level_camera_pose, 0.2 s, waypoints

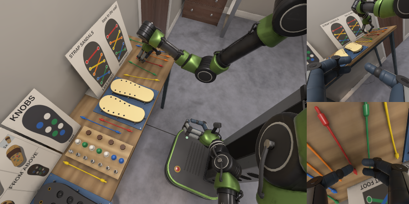R -34 728 706, -26 96 -4, -59 -20 -78, 17, tips 0 -18 129, 12 16 131, -12 16 131. L 174 656 276, -64 20 74, 72 50 49, 27, tips 0 22 129, 12 -21 131, -12 -21 131. Base. Camera 1586, 3 87 49, 100 -3 0
R492682427474596496441480422017t500500500i500500500m500500500 L543664319436520574572550549027t500500500i500500500m500500500 B500500500

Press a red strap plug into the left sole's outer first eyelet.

R488681433492600503456499410017
